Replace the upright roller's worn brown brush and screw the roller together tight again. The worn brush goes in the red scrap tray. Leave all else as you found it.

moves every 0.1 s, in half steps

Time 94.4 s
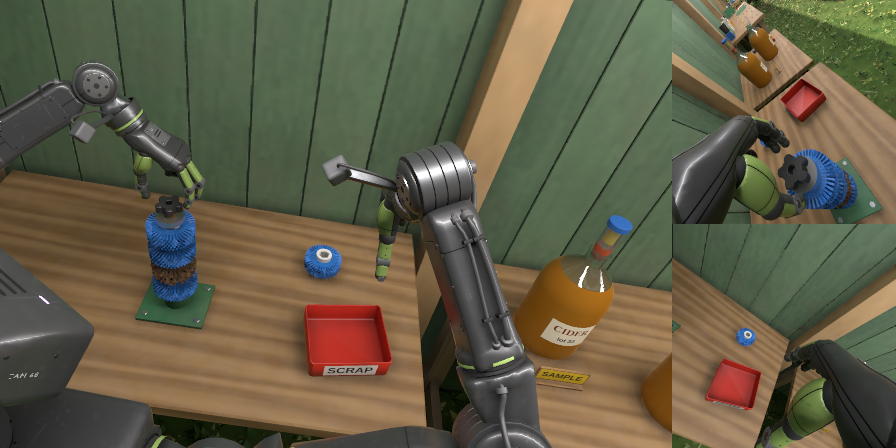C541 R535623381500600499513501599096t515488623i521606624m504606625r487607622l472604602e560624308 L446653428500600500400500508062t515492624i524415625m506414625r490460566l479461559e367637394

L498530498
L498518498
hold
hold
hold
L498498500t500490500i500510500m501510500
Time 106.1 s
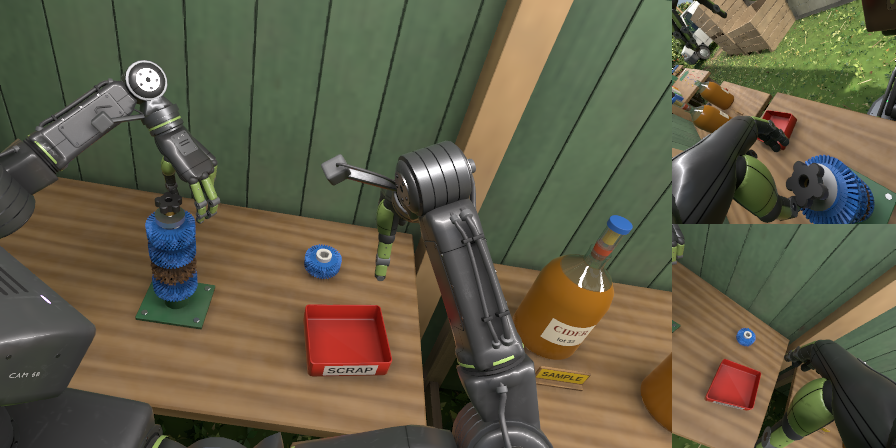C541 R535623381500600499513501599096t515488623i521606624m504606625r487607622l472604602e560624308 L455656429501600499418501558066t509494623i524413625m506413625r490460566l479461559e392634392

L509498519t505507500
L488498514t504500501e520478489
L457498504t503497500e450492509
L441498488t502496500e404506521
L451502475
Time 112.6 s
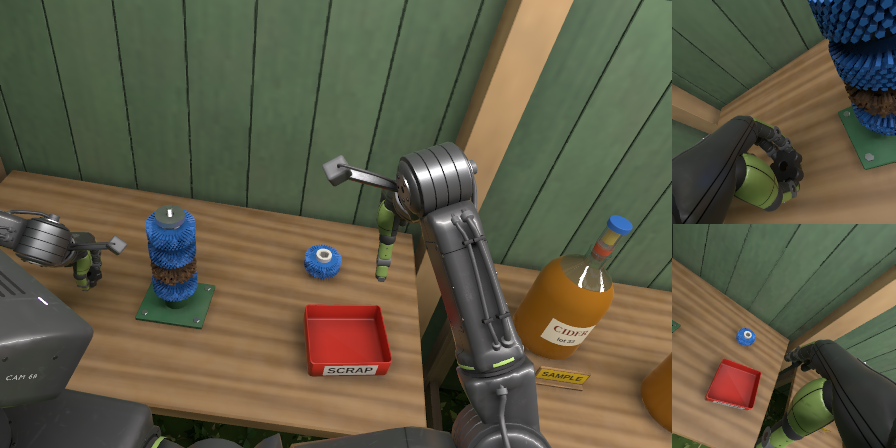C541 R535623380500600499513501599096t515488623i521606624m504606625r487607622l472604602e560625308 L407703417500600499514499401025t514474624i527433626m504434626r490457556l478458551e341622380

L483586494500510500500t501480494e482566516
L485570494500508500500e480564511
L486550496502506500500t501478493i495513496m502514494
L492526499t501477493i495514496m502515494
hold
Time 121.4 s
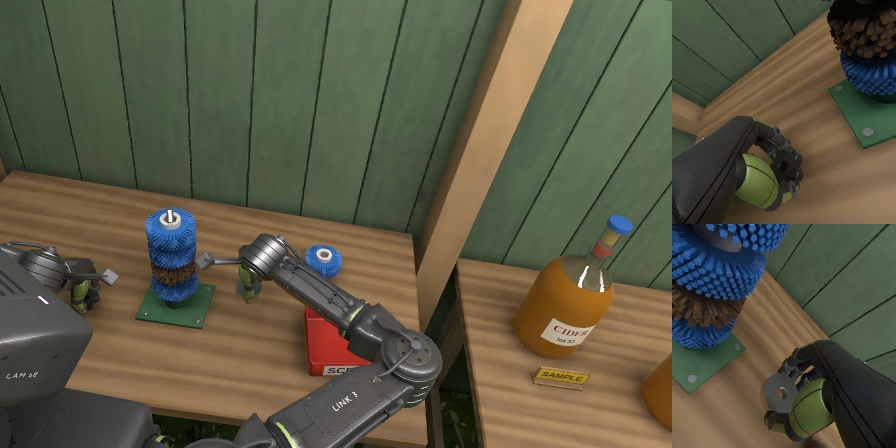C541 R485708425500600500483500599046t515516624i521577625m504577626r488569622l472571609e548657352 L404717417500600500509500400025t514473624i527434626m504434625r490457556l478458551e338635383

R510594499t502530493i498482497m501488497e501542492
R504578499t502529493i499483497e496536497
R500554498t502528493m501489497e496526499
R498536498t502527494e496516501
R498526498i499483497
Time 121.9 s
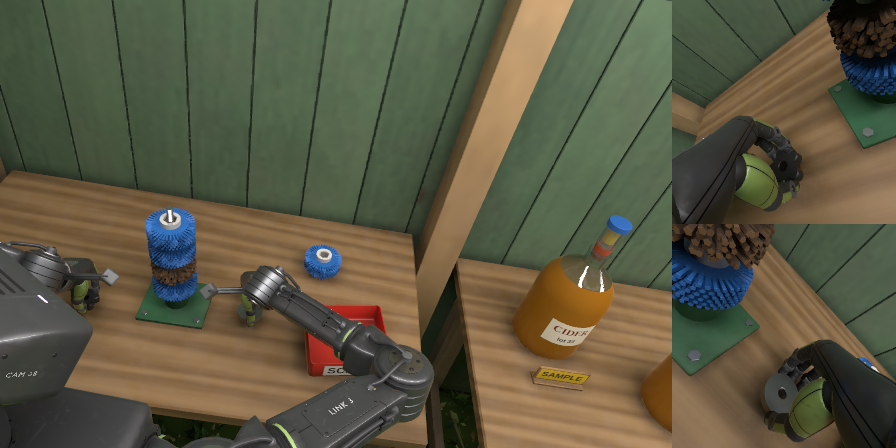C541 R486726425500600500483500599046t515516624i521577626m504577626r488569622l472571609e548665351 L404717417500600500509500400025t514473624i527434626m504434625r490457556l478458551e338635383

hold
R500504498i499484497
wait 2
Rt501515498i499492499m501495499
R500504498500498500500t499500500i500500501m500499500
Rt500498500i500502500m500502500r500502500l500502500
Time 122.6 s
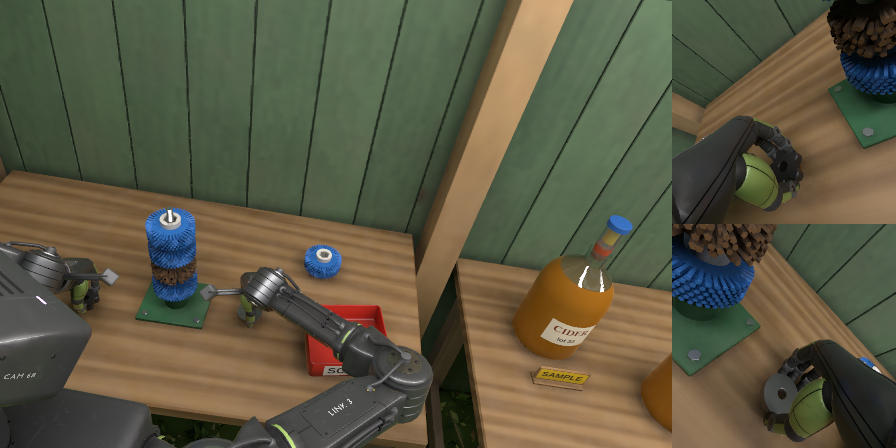C541 R486726425500600500482500598047t515515625i521577626m504577626r488569622l472571609e547666351 L404717417500600500509500400025t514473624i527434626m504434625r490457556l478458551e338635383

R501506496500502500500t500496500i500504500m500504500r500505500l500505500
Rt500491499i500511499m500511499r500516500l500515500
R499502496t500478499i500522499m500521500r500526500l499523497
R499482496t501468496i500522499m500526500r500525500l499525494
R499456496t501470493i500514499m501520499r500518499l500517494
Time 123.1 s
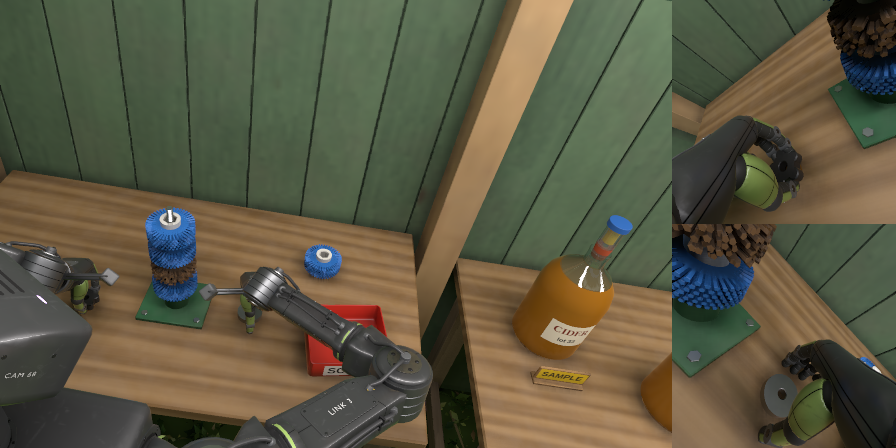C541 R486725425500600500483500599091t515493624i521599626m504598626r487594622l471595607e547665351 L404718417500600500509500400025t514473624i527434626m504434625r490457556l478458551e338635383

R492424499499500506500t500491498i500507499m501510499r500510499l501509496
R486404502496500512500t499503501m500502499r500507500
R477396505495498520500t499508503m500499500e504460503
R471394508496500526500e499464506
R466394510496500530500t500502501r500501500e495470509
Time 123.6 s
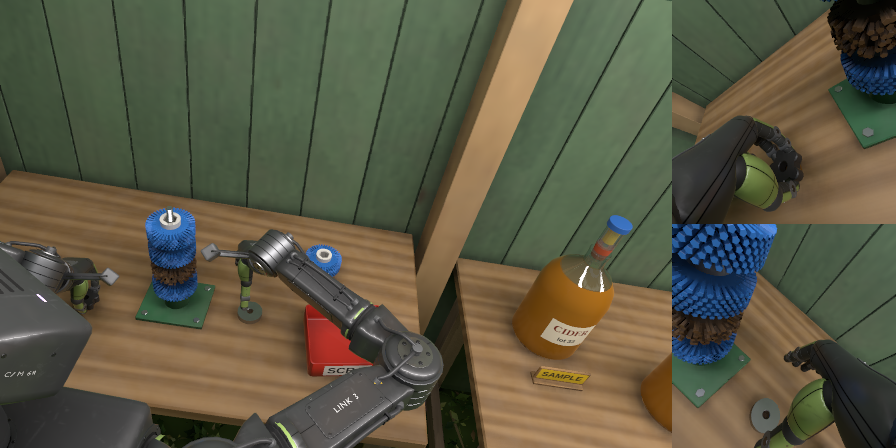C541 R481701427486599498483500599096t515487622i521604625m504607625r487606622l472604602e548656351 L404717417500600500509500400025t514473624i527434626m504434625r490457556l478458551e338634383

R464398509494500529500e492472511 Le502500500
R464398509494500529500
R464396509494500531500
R462396509494498531500
R462398509494500531500
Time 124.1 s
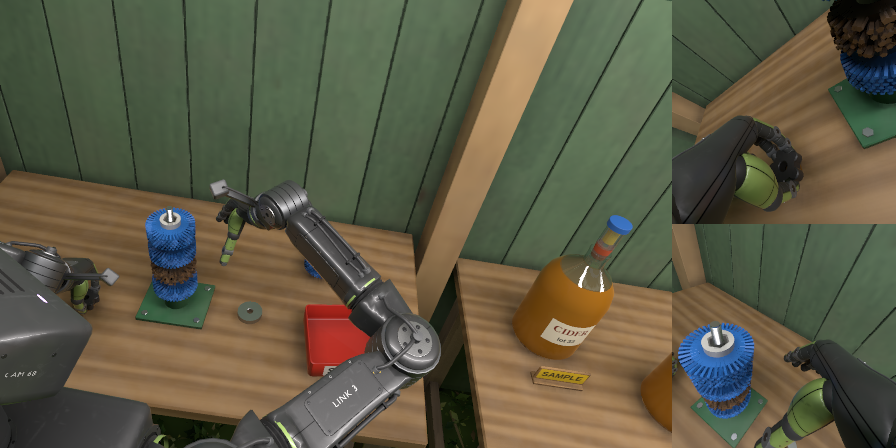C541 R470674430459591492483500598096t515488623i521604625m504607625r487607622l472604602e545650355 L404717417500600500509500400025t514473624i527434626m504434625r490457556l478458551e338634383

R456406508496500532500
R447424505496500532500e477488523
R438480498497500522500e481500518
R434534493499500510500
R443558490
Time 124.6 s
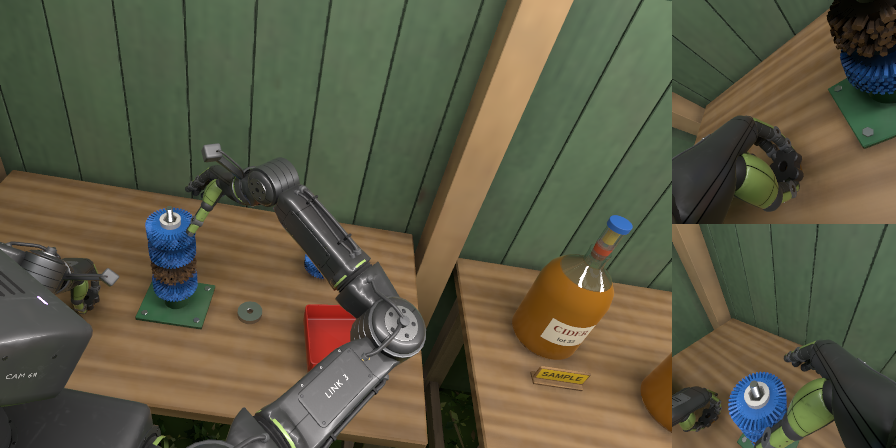C541 R455663431440579489483500598096t515488623i521604625m504607625r487607622l472604602e540649361 L404718417500600500509500400025t514473624i527434626m504434625r490457556l478458551e338635383

R457548490500500502500
R471540492
R479528493
R489514494
R496504497
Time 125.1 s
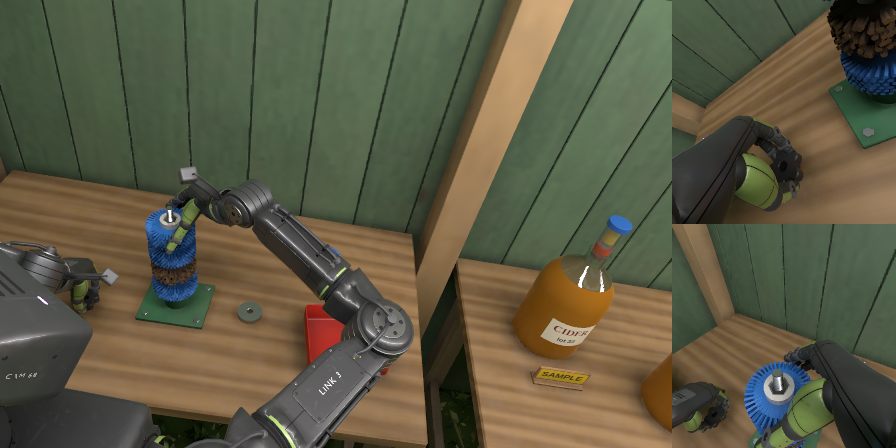C541 R447672429439579489483500598096t515488623i521604625m504607625r487607622l472604602e538653363 L404717417500600500509500400025t514473624i527434626m504434625r490457556l478458551e338634383

hold
R500498498
Rt500505502i500494501m500493501r500494500l500496502
R501496496t500512502i500488501m500487501r500488500l500492504
R499496494t500511501i500491500m500487500 Lt499478493i495514496
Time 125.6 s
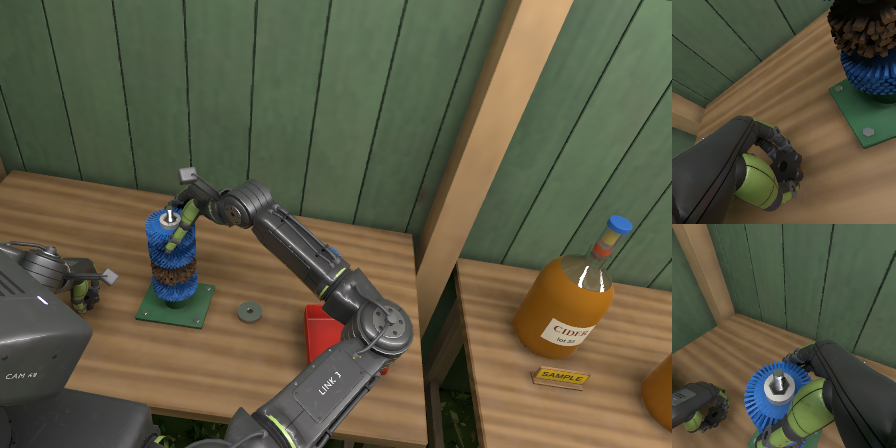C541 R447672429439579489483500598088t515494624i521597626m504597626r487598622l472598605e538653363 L404717417500600500509500400025t514473624i527434626m504434625r490457556l478458551e338635383

R499496494t500508502i500501500m500501500r500497500l500498501
R499496494t500523502i499494502m500498500
Rt501541500i499481503m500492500
Rt502545497i499471503m500488500
Rt503544496i499470503m500487500r500499500l500499501
Rt504545495
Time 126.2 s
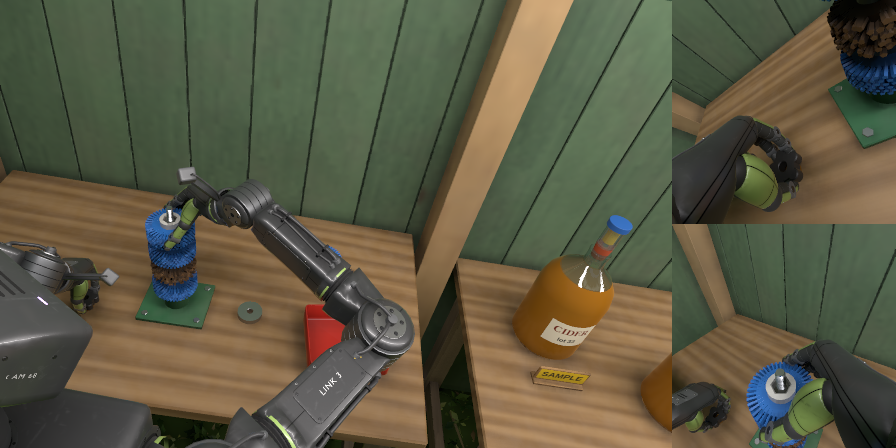C541 R447672429439579490483500599083t514500626i522599626m504597626r487597622l472598606e538653362 L404717417500600500509500400025t513474624i526434626m504434625r490457556l478458551e338635383

Ri498471502
R499500496i498471502
R499490496
R499476496
R501454496
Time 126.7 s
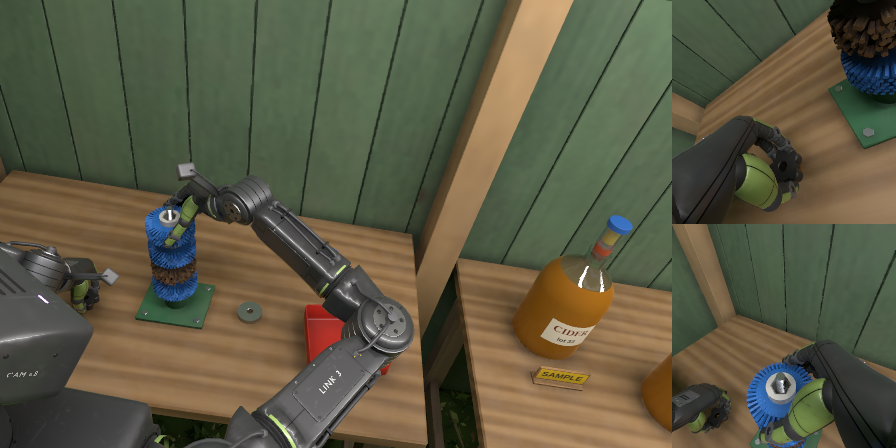C541 R447669429439579489483500599083t513500625i521599626m504596626r487596622l472597606e538652363 L404718417500600500509500400025t513474624i526434626m504434625r490457556l478458551e338635383

R501438496t506546495i498471502
R501428496
R499426496e487460508
R500434498e489460505
R500448498e492472503
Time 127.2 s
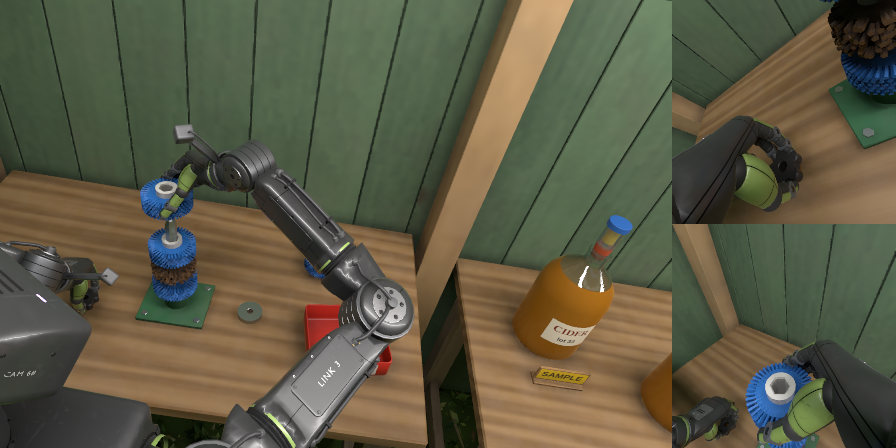C541 R447652429439579489483500599083t516499625i521598626m503595626r487596622l472597606e535643364 L404717417500600500509500400025t513474624i526434626m504434625r490457556l478458551e338634383

R500472498
hold
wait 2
Lt501478493i495513496
Rt502547495i499472502m501490499
hold
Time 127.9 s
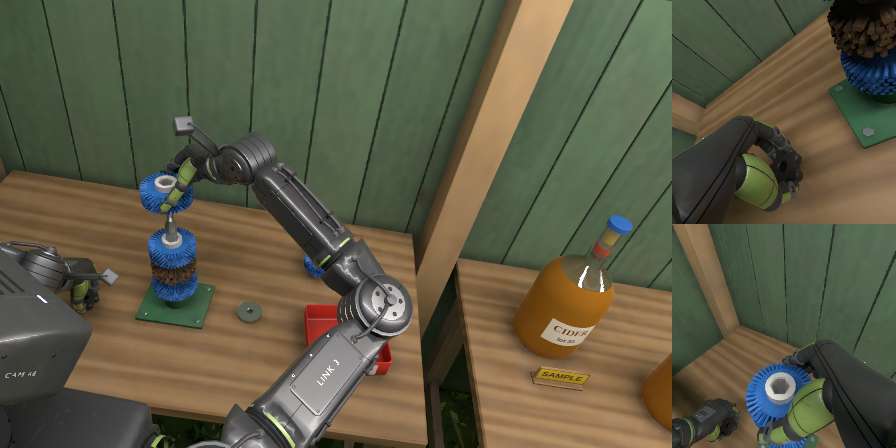C541 R447649429439579489483500599083t516499625i521598626m503595626r487596622l472597606e534642364 L404717417500600500509500400025t513474624i526434626m504434625r490457556l478458551e338634383

R500498498
hold
hold
R516498486
R534500470
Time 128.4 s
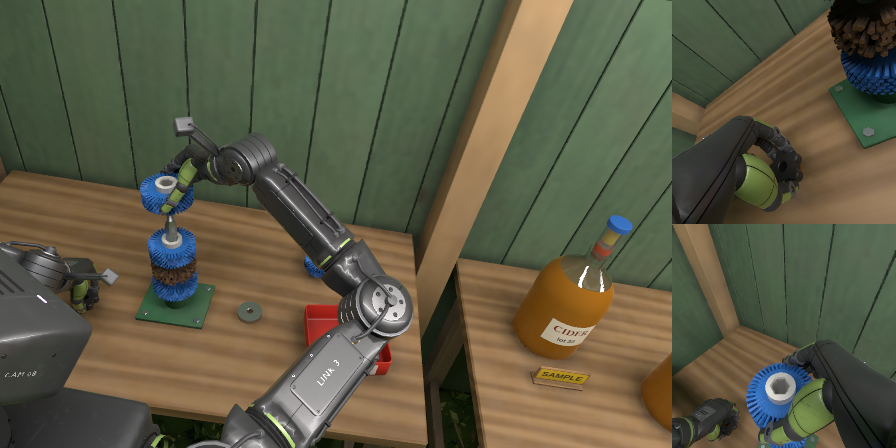C541 R448650428439579489483500598083t514499625i521598626m504595626r487596622l472597606e535642364 L404718417500600500509500400025t513474624i526434626m504434625r490457556l478458551e338634383

R555502455500498500500
R568508445
R575524442500498500500 Lt502477493m502516492
R572540443500496500500
R565558450
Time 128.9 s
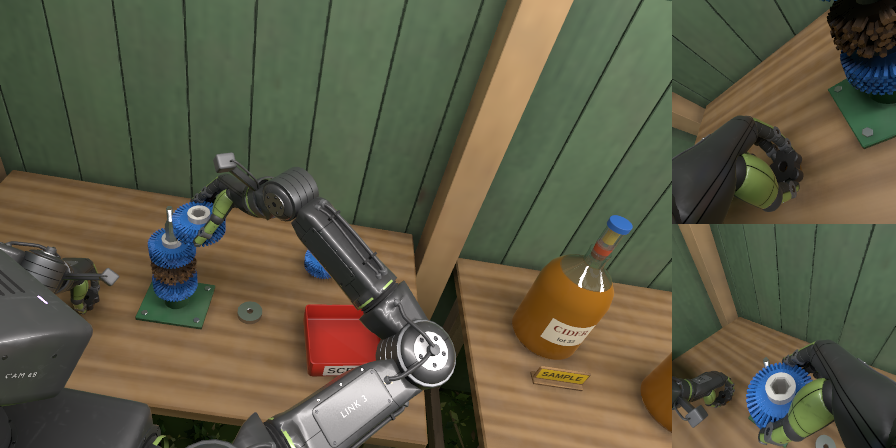C541 R465655414439579489481500598083t514499625i521598626m504595626r487596622l472597606e551648348 L404717417500600500509500400025t514474624i526434626m504435625r490457556l478458551e338634383

R557570455t504546496i498472502e546530426
R548580462500498500500
R541586465
R537590469498498500500
R536588471
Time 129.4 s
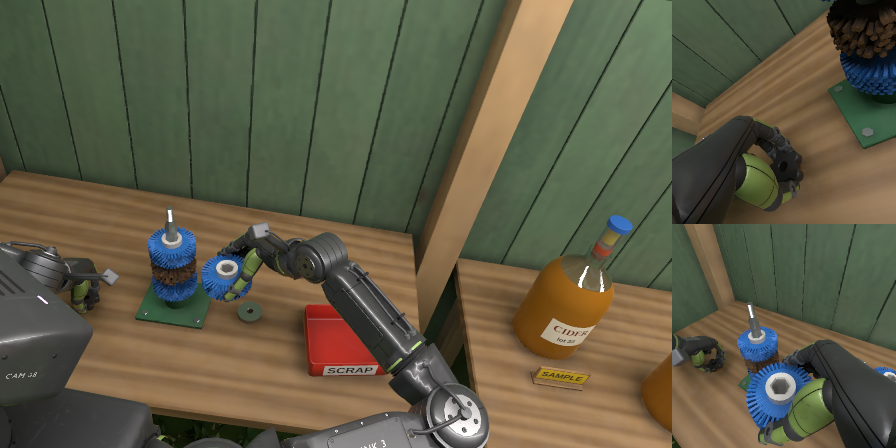C541 R478677404439579487480500598083t514499625i521598626m504595626r487596622l472597606e560657329 L404717417500600500509500400025t514474624i526434626m504435625r490457556l478458551e338634383

R537588469500498500500
R539588469
R536590471500498498500
R532592474
R521590483
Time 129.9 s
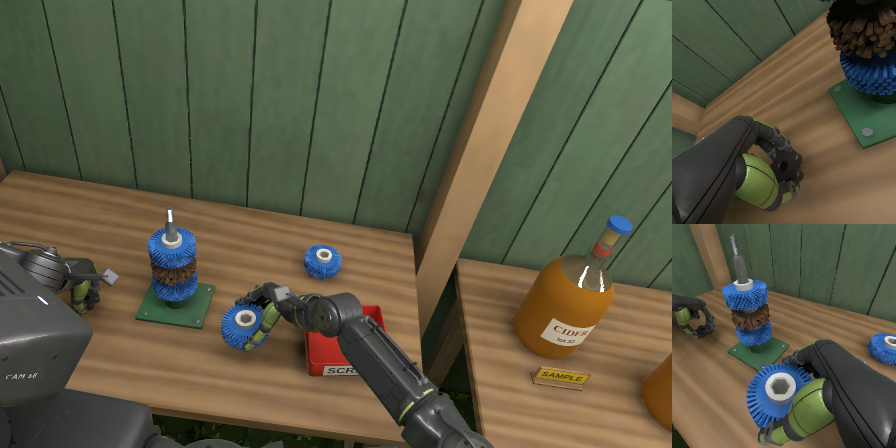C541 R488702396440579486478500598083t514499625i521598626m504595626r487596622l472597606e564661316 L405717417500600500509500400025t514474624i526434626m504435625r490457556l478458551e338634383

R509586491
R503570496e497512506
R500552498
R500534500 Lt500476493
R498522498
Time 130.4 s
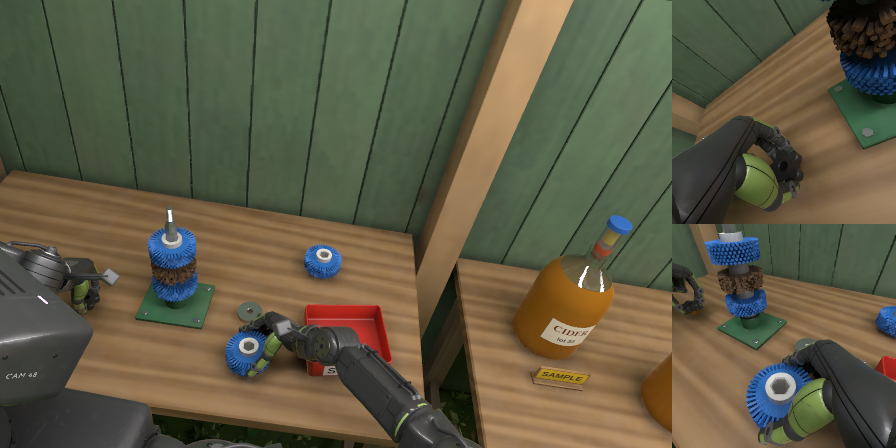C541 R489720395440579486478500598083t514499625i521598626m504595626r487596622l472597606e563665316 L405717417500600500509500400024t514474624i526434626m504434625r490457556l478458551e338634383

R498512498
hold
hold
Lt500478493m502516493
Rt503535499i499478503m501492500
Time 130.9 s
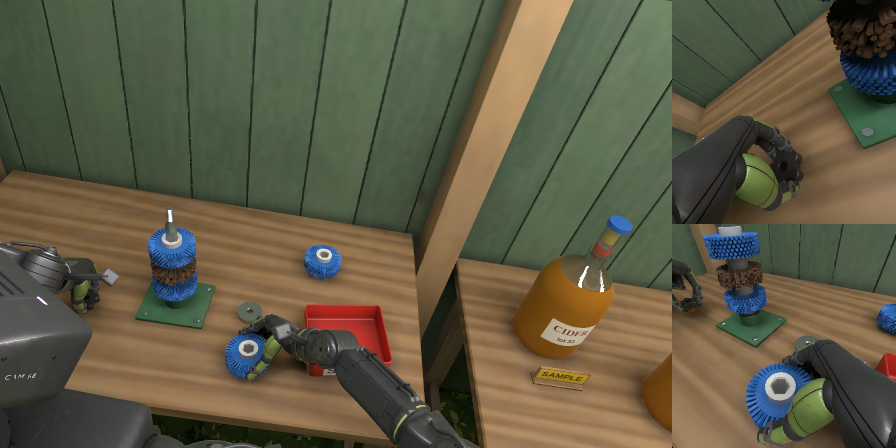C541 R489721395440579486478500598083t516499625i521598626m504595626r487596622l472597606e563666316 L404717417500600500509500400024t514473624i526434626m505434625r490457556l478458551e338634383

R498500500500498500500t501512501i499493502m500497500
Rt500499500i500501500m500501500r500501500l500501500 Lt500479494m501515494
Rt499497500i500502499m500503500r500504500l500503499 Li495512497
Rt499496499m500505500r500506500l500504498
R498498498500502500500t499493499i500504499m500510500r500508500l500507496
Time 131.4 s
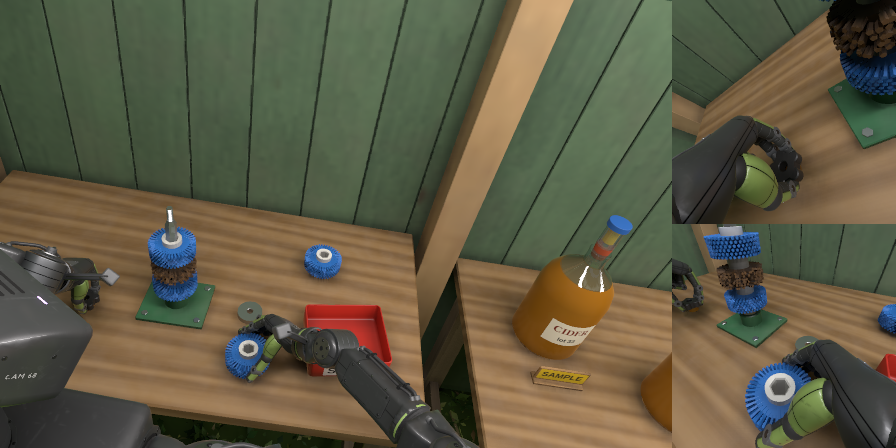C541 R489722395440579486477500597091t515493624i521599626m504600626r487601622l472600605e563666316 L404717417500600500509500400025t514473624i526434626m504434625r490457556l478458551e338634383

R498496498t499493498i500507498r500506500
R502478498i500509497m500505499 Lt500481494m502514494
R506454503t500498499i500505498 Li495511496
R504426513t501501500i500501499 Li495511497
R495410524
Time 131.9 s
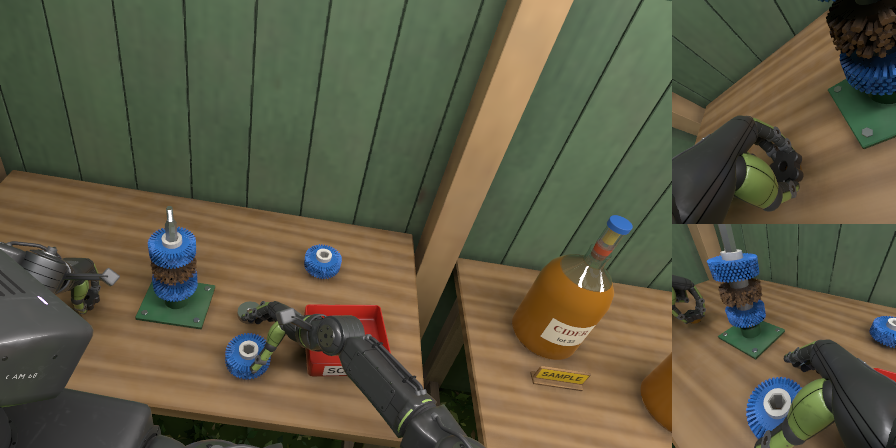C541 R490710397440579487478500598096t515488623i521603625m504607625r487606622l472604602e563663315 L405717417500600500509500400025t514473624i526434626m504434625r490457556l478458551e338634383

R479408537r500501499 Lt500479494i495512497
R463412547500502500500 Lm501515494
R452418554i500504499 Li495512496
R445422559500502500500e473486583 Lt500480494
R444424559500502500500
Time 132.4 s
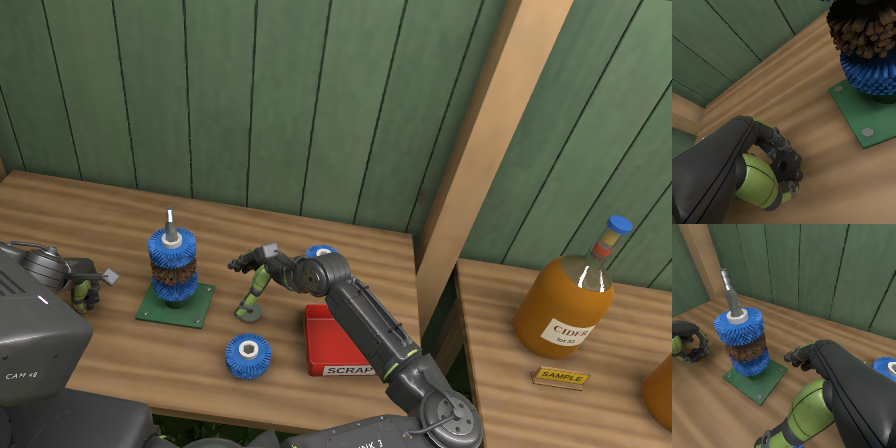C541 R479688412440579487479500598096t515488623i521605624m504607625r487607621l472604602e559661331 L404717417500600500509500400025t513473624i526434626m504434625r490457556l478458551e338634383

R444426559500504500500
R444426559
R444426557 Lt501478494
R438438556502502500500
R429460549502504500500
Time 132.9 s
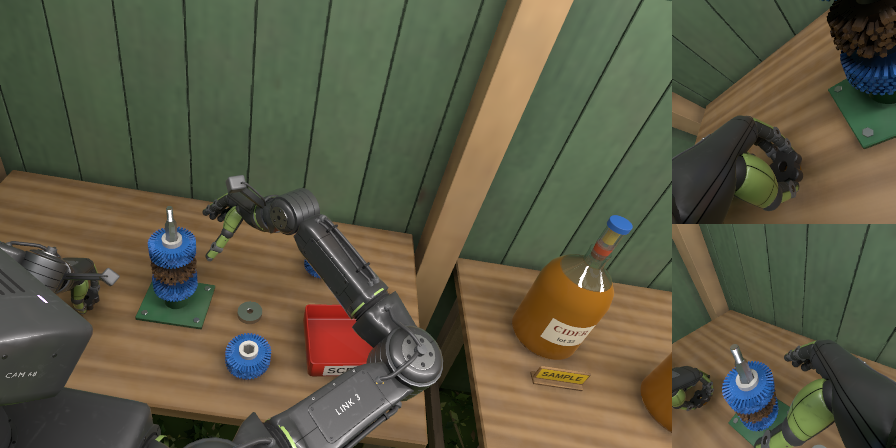C541 R464671428439579489482500598096t515488623i521606624m504607625r487607621l472604602e547655352 L404717417500600500509500400024t513473625i526434626m504434625r490457556l478458551e338634383

R428506526
R433546505500502500500 Lt501479494m502515494
R446558493e482518516 Lt501480494i496511497
R461548491
R471536492
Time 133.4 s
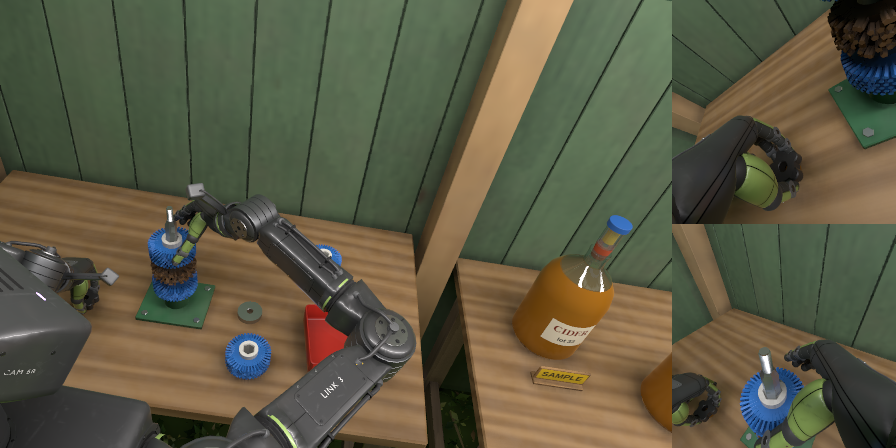C541 R449682430439579489483500598096t516488623i521606624m504607625r487607621l472604602e539657361 L404717417500600500509500400025t513473625i526434626m504434625r490457556l478458551e338634383

R479528493 Lt500481494m502514494
R488514496
R496502497
hold
hold
R500498498 Lt501480494
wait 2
R501498496t499508502i500494501m500495500r500494500l500497502
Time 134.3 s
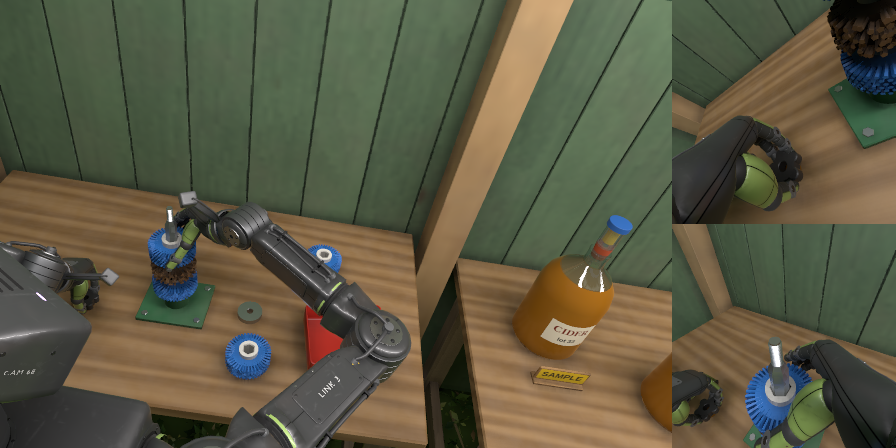C541 R447685430439579489483500599096t515488623i521606624m504607625r487607621l472604602e538659362 L404717417500600500509500400025t513473624i526434626m504434625r490457556l478458551e338634383

R501498494t500511501i500485501m500488500r500487500l500491505
R501498492t500510501m500487500r500487500l500492504
Rt500506500i500495500m500495500r500494500l500492504
R501498494r500494500l500495502
Rt500520501i500489501m500495500
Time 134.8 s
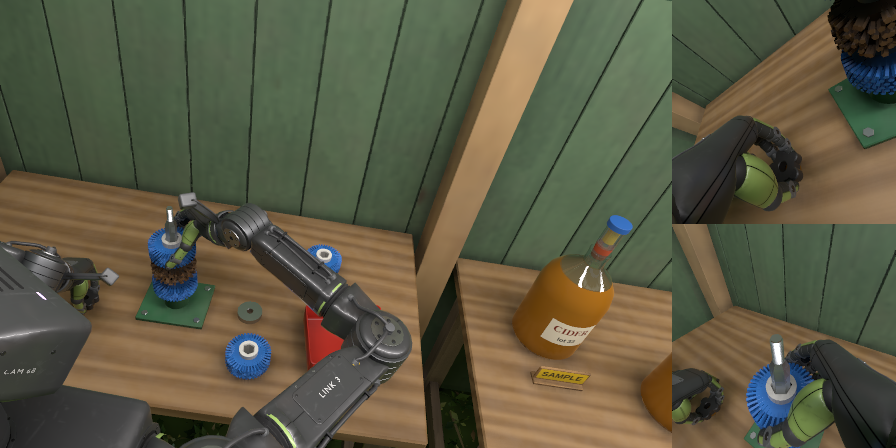C541 R447685429439579489483500599084t515498624i521597625m504597625r487593621l472593608e539659361 L404718417500600500509500400025t513473624i526434626m504434625r490457556l478458551e338634383

Rt501537498i499478501m500489500
Rt502548494i499471500m500484500r501493501
Rt502545494i499472500m501485500
R500494498l500499501
R500484498i499472499
R500466498m500484499
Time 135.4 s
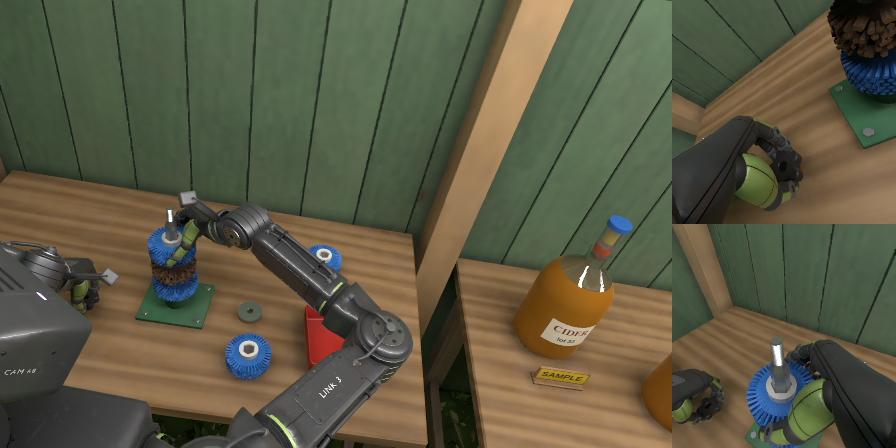C541 R447683429439579489483500599081t515501625i521596625m504597625r487592622l472590609e539659361 L404717417500600500509500400025t513473624i526434626m504434625r490457556l478458551e338634383

R501446496
R501430496
R499420496
R501416496e491454509 Le502500500
R501414496
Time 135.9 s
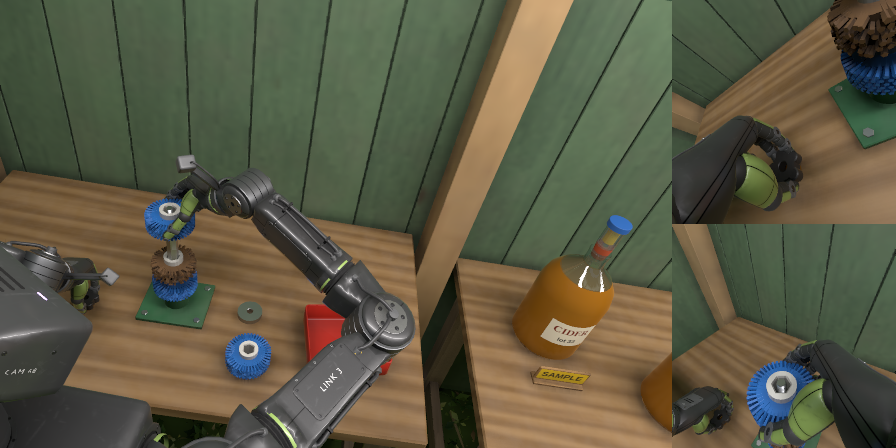C541 R447664429439579489483500599080t515501625i521596625m504597625r487592622l473589609e537650363 L404718417500600500509500400025t513473624i526434626m504434625r490457556l478458551e338634383

R499416496
R499428496
R500442498t501543494i500472500m501485499r501494500
R502466500
R500486498i500473500
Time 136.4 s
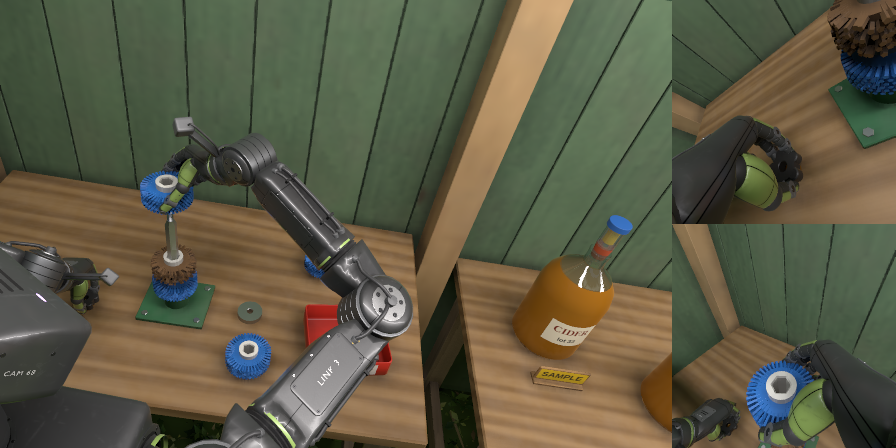C541 R447649428439579489483500599081t515500624i522595625m504596625r488592622l472589609e535642364 L404717417500600500509500400025t513473624i526434626m504434625r490457556l478458551e338634383

Rt501542495i499473500
Rm500486500
R504498501
R518498513
R535498527500498500500t501543494m500486499
R554506546t502544494i499472499m500485499
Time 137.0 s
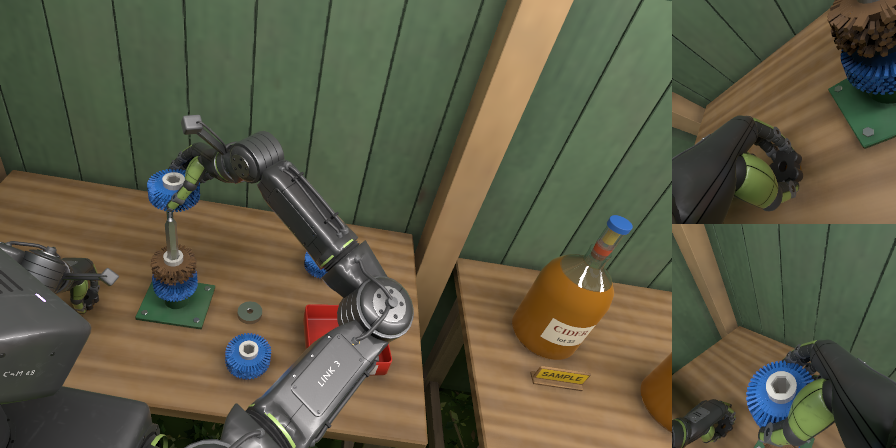C541 R450649431439579489482500598081t515500624i521596625m504596625r488592622l472589609e535643364 L404717417500600500509500400025t513473624i526434626m504434625r490457556l478458551e338634383

R569516558500498500500
R571534558
R565554553502498500500
R554574546e502536502
R542588536500498500500t501543494i499473499m500486499e500540500
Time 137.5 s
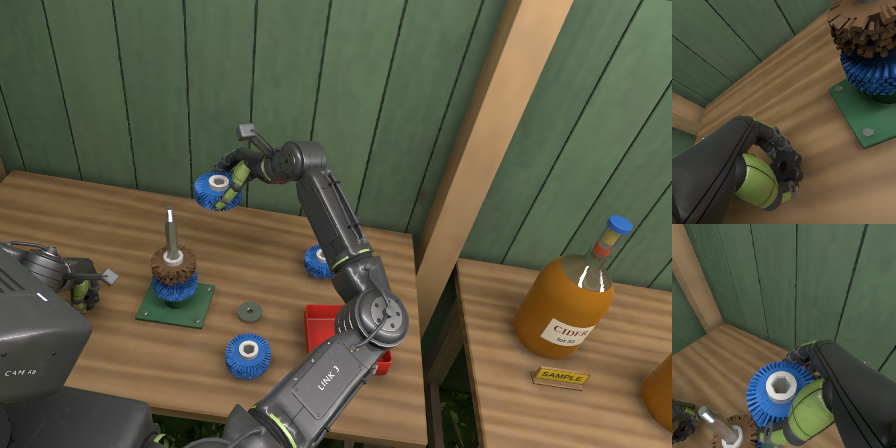C541 R468662446439579488480500598081t515500624i521595625m504596625r488592622l472589609e535651365 L404717417500600500509500400025t513473624i526434626m504434625r490457556l478458551e338634383

R533596527e498548500
R527602522500498500500e496550499
R526598520t501542495i499474500r500495500
R524604519t501541495i499475500m500487499
R523602521t501540496
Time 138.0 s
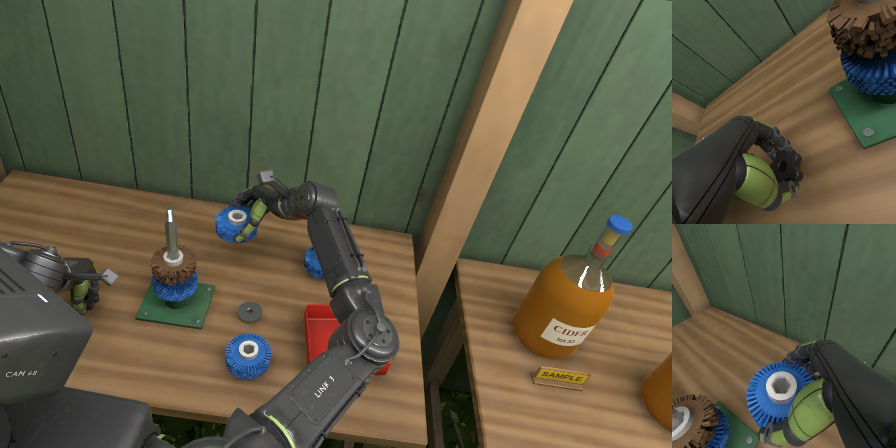C541 R476689453439578487479500598081t515500624i521595625m504596625r487592622l472589609e534664364 L404717417500600500509500400025t513473624i526434626m504434625r490457556l478458551e338634383

R522602519500498498500t501539496
R516600512i500476500
R509594505m501488499
R504576501
R500556500e483522504
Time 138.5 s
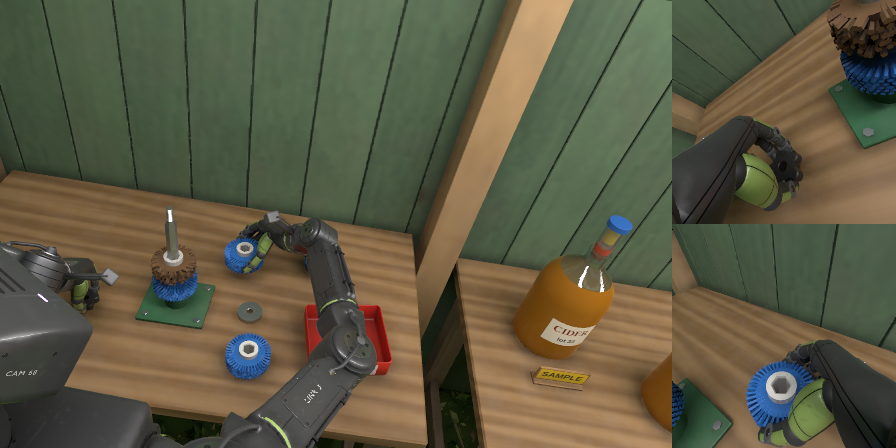C541 R480716456440579486477501597081t515500624i521595625m504596625r487592622l472589609e528676365 L404717417500600500509500400025t513473624i526434626m504434625r490457556l478458551e338634383

R498538498e490514503
R500526498e490512503
R500512498e494504499
Rt501538496
hold
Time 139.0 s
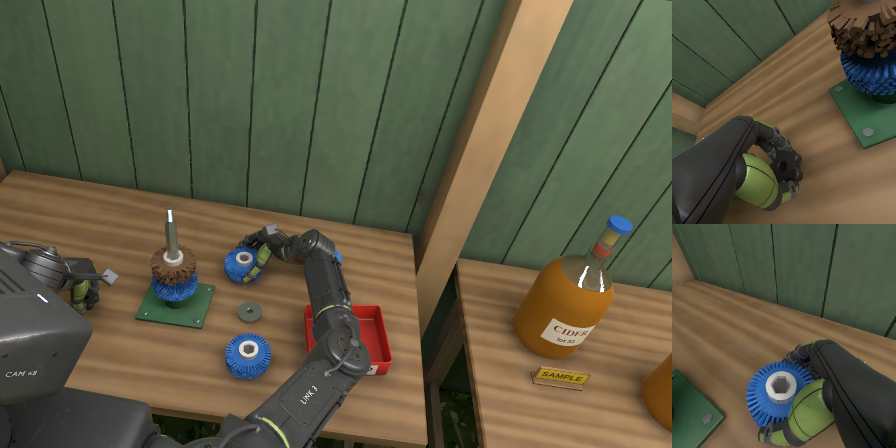C541 R480722456440579486478500597081t515500624i521595625m504596625r487592622l472589609e526678365 L404717417500600500509500400025t513473624i526434626m504434625r490457556l478458551e338634383

hold
Rt500519500i500488501m500494500r500498500l500501500
R500498498500498500500t500501500i500501500m500500501r500501500l500501500
Rt500498500i500502500m500502500r500502500l500502499
R498498498500502500500t500496500i500504500m500504500r500504500l500503499
Rt500490499i500509499m500510499r500509500l500509496
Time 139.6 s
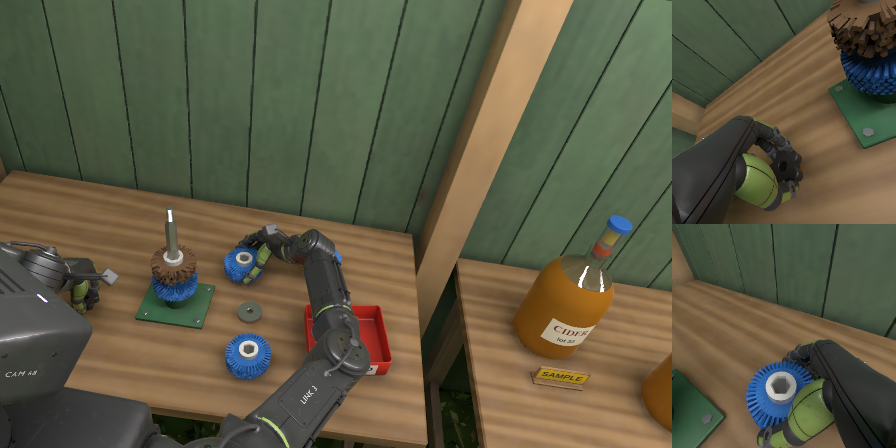C541 R480722456440579486478500598089t515495624i522599625m504599625r487595622l473590609e526678365 L404717417500600500509500400025t513473624i526434626m504434625r490457556l478458551e338634383

R500496498t500490499i500509499m500509500r500513500l499514494
R504478499t500494499i500505499m500505500
R506456497
R505432491l500504498
R498416482
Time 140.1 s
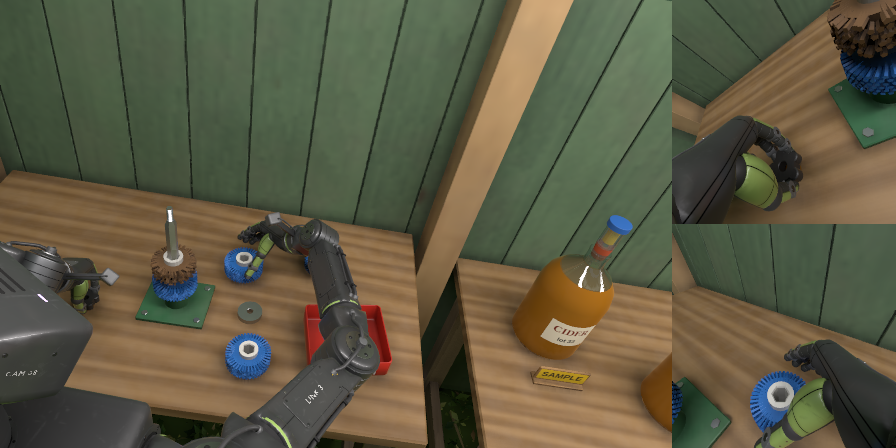C541 R481712455440579486478500598096t515487623i522606624m504607625r487607622l472604603e529675365 L404717417500600500509500400025t513473624i526434626m504434625r490457556l478458551e338634383

R486410468
R474412456500502500500i499500500
R461420448500504500500e539464477
R454426441e535462479
R450428439500502502500
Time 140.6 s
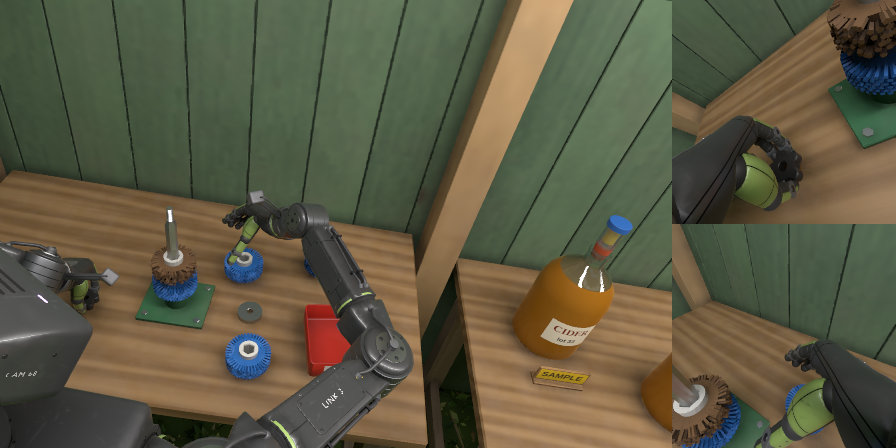C541 R471691443440579488481500598096t515487623i521606624m504607625r487607622l472604602e540665359 L404717417500600500509500400025t513473624i526434626m504434625r490457556l478458551e338634383

R450434441500502502500
R439456443500502500500
R430484448498502500500
R432522463
R440548478
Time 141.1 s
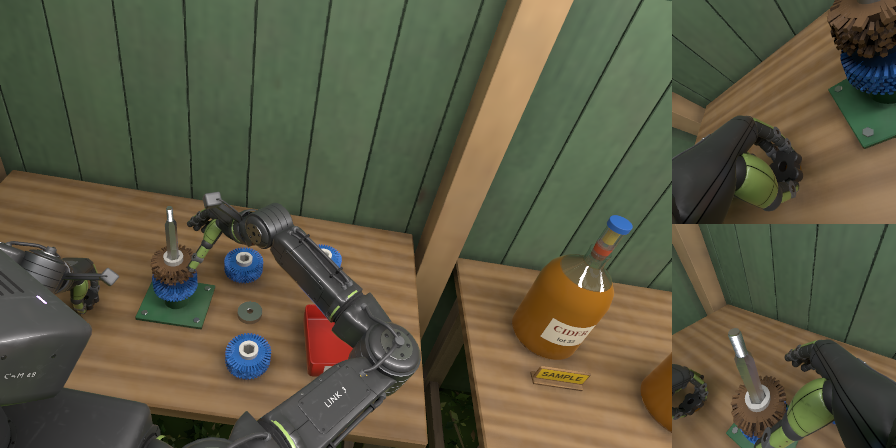C541 R455687431440579489483500598096t515487623i521606624m504607625r487607622l472604602e542661358 L404717417500600500509500400025t513473624i526434626m504434625r490457556l478458551e338634383

R453554488500500502500
R467542493
R475532493e489508509
R481522493e491504507
R488512496 Lt502479494i496512497
